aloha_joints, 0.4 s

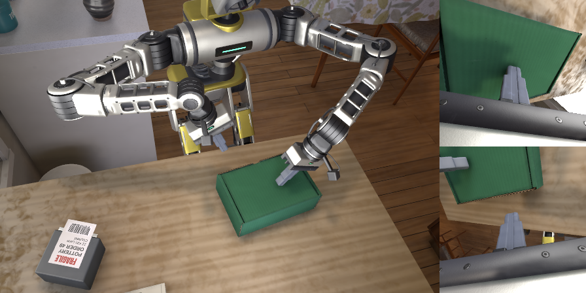R joints 104 59 -87 129 -77 73 -109, 361 -127 164, 17 38 -91, 2 -93 -38, 0. L joints 101 29 -105 90 -63 55 -126, 480 7 96, 1 -51 -86, 2 -86 51, 0. Torso joints 296. Base. Camera 882 -389 952, -53 26 -81, 36 93 6
[1.767, 0.500, -1.824, 1.575, -1.094, 0.961, -2.199, 0.00, 1.823, 1.036, -1.520, 2.248, -1.339, 1.273, -1.895, 0.00, 0.296, 0.000, 0.000, 0.000]

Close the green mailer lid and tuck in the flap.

[1.835, 0.526, -1.824, 1.578, -1.036, 1.011, -2.215, 0.00, 1.801, 1.176, -1.535, 2.279, -1.435, 1.223, -1.814, 0.42, 0.294, 0.000, 0.000, 0.000]
